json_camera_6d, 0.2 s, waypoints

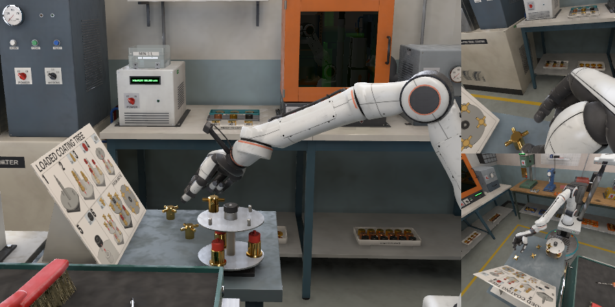R -117 109 1561, -67 71 22, 5 -26 97, 23, tips 21 35 177, 22 98 178, 9 62 105, -14 57 94, -30 56 84. Base. Camera 588, 0 -97 -26
{"arm": {"position": [-0.117, 0.109, 1.561], "rotation": [-0.744, -0.654, -0.135, 0.051, -0.257, 0.965], "gripper": 0.023, "thumb": [0.021, 0.035, 0.177], "index": [0.022, 0.098, 0.178], "middle": [0.009, 0.062, 0.105], "ring": [-0.014, 0.057, 0.094], "little": [-0.030, 0.056, 0.084]}, "base": [0.000, 0.000, 0.000]}

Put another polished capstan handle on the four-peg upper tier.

{"arm": {"position": [-0.134, 0.123, 1.568], "rotation": [-0.745, -0.654, -0.134, 0.051, -0.256, 0.965], "gripper": 0.023, "thumb": [0.021, 0.036, 0.177], "index": [0.021, 0.098, 0.178], "middle": [0.009, 0.061, 0.105], "ring": [-0.014, 0.057, 0.094], "little": [-0.031, 0.056, 0.085]}, "base": [0.000, 0.000, 0.000]}
